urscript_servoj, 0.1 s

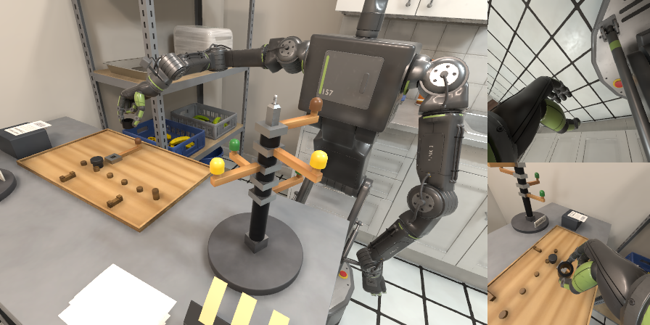R joints 31 79 -31 104 39 -69 105, 511 -519 1009, 45 13 -88, 34 -94 3, 18, tips 15 23 124, 15 68 125, 6 45 64, -10 43 56, -22 41 52. L joints 22 21 -119 43 68 -42 68, 43 283 462, -87 5 -49, -47 -40 79, 50, tips 15 -14 125, 21 -79 126, 4 -80 125, -12 -80 122, -28 -82 109. Torso joints 458. Base. Camera 885 217 1327, -70 -50 -51, -62 78 7
servoj([0.5409, 1.3745, -0.5445, 1.8092, 0.6853, -1.2122, 1.8392]) # right
rq_move(207) # right
set_thumb([0.015, 0.023, 0.124]) # right
set_index([0.015, 0.068, 0.125]) # right
set_middle([0.006, 0.045, 0.064]) # right
set_ring([-0.010, 0.043, 0.056]) # right
set_little([-0.022, 0.041, 0.052]) # right
servoj([0.3766, 0.3661, -2.0717, 0.7473, 1.1888, -0.7372, 1.1796]) # left
rq_move(122) # left
set_thumb([0.015, -0.014, 0.125]) # left
set_index([0.021, -0.079, 0.126]) # left
set_middle([0.004, -0.080, 0.125]) # left
set_ring([-0.012, -0.080, 0.122]) # left
set_little([-0.028, -0.082, 0.109]) # left
set_torso([0.458])
set_base([0.000, 0.000, 0.0000])

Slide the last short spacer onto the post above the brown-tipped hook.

servoj([0.5926, 1.3537, -0.5249, 1.9022, 0.7436, -1.2432, 1.7335]) # right
rq_move(247) # right
set_thumb([0.016, 0.036, 0.121]) # right
set_index([0.017, 0.056, 0.122]) # right
set_middle([0.006, 0.045, 0.063]) # right
set_little([-0.022, 0.042, 0.051]) # right
rq_move(123) # left
set_thumb([0.015, -0.014, 0.124]) # left
set_middle([0.004, -0.079, 0.125]) # left
set_ring([-0.012, -0.079, 0.122]) # left
set_base([0.000, 0.000, -0.0002])
